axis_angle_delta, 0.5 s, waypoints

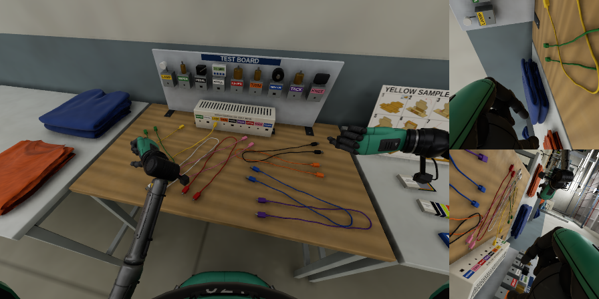R 484 -360 231, 88 30 -38, -35 94 -6, 25, tips 15 19 125, 15 75 126, 6 43 74, -10 40 66, -21 39 59. L 472 307 142, 9 85 -52, -99 4 -12, 15, tips 15 -25 124, 15 -67 125, 6 -44 74, -10 -40 66, -21 -39 60. Base. Head 0 43. Camera 108 0 569, 69 0 -73, 0 -100 0

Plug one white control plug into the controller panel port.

right position: 0.0 0.0 0.0; rotation: -0.24 0.88 -0.42 0.1; gripper: 2.5; thumb: 0.0 0.0 0.0; index: 0.0 0.0 0.0; middle: 0.0 0.0 -0.1; ring: 0.0 0.0 0.0; little: 0.0 0.0 0.0
left position: -0.5 -1.5 -3.2; rotation: -0.28 0.10 0.95 33.3; thumb: 0.0 -0.1 -0.1; index: -0.1 0.0 0.0; middle: 0.0 0.0 -0.1; ring: 0.0 0.0 0.0; little: 0.0 0.0 0.0
base: 0.0 0.0 0.0
